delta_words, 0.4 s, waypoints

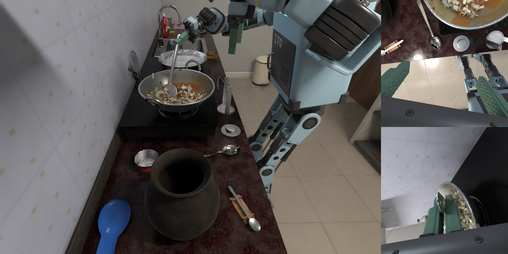R -63 305 1034, -70 40 -59, 10 87 47, 5. L 143 211 692, 0 100 -1, 33 1 94, 108. Base. Camera 1453, -1 62 78, 100 1 0

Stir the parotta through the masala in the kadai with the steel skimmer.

R right 2 down 40 away 11 tipnear 8 tipleft 2 close 5 L right 0 B500500500
